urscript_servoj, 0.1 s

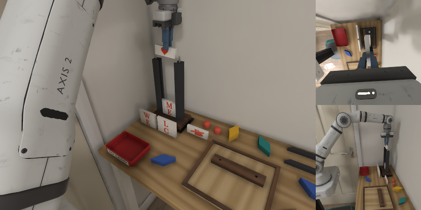R joints -13 37 62 5 79 -73, 688 163 355, 0 9 -100, 100 -9 -1, 11. Torso joints 536. Base. Camera 113 -180 526, 68 49 -54, 54 -84 -8
servoj([-0.2248, 0.6473, 1.0890, 0.0841, 1.3840, -1.2708])
rq_move(230)
set_torso([0.536])
set_base([0.000, 0.000, 0.0000])

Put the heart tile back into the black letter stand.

servoj([-0.2207, 0.6706, 1.0613, 0.0832, 1.3855, -1.2739])
rq_move(254)
